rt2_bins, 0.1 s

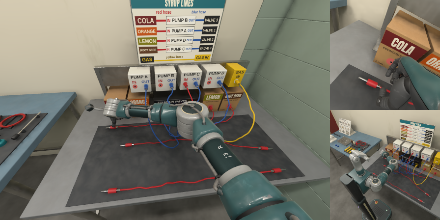R 640 228 59, 0 26 -97, 100 1 0, 17, tips 17 25 107, 17 69 108, 6 43 74, -10 40 66, -22 39 59. Base. Head -6 41. Camera 137 -9 567, 75 -8 -66, -10 -99 0

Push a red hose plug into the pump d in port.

0 128 128 128 128 128 128 210 128 128 128 128 128 128 128 128 128 128 128 128 128 128 128 128 128 128 128 128
